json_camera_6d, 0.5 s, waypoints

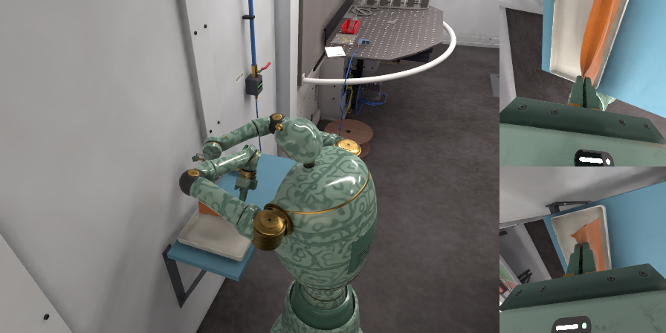R -191 116 1583, -19 93 32, 38 -23 89, 3. L -33 151 1524, -18 93 33, 38 -25 89, 3. Base. Camera 2017, -6 -78 -62
{"right": {"position": [-0.191, 0.116, 1.583], "rotation": [-0.904, -0.291, 0.312, 0.383, -0.231, 0.894], "gripper": 0.003}, "left": {"position": [-0.033, 0.151, 1.524], "rotation": [-0.906, -0.288, 0.309, 0.382, -0.247, 0.890], "gripper": 0.003}, "base": [0.000, 0.000, 0.000]}

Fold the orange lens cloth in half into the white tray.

{"right": {"position": [-0.237, 0.185, 1.512], "rotation": [-0.898, -0.300, 0.322, 0.369, -0.115, 0.922], "gripper": 0.000}, "left": {"position": [-0.079, 0.221, 1.452], "rotation": [-0.901, -0.288, 0.325, 0.372, -0.129, 0.919], "gripper": 0.000}, "base": [0.000, 0.000, 0.000]}
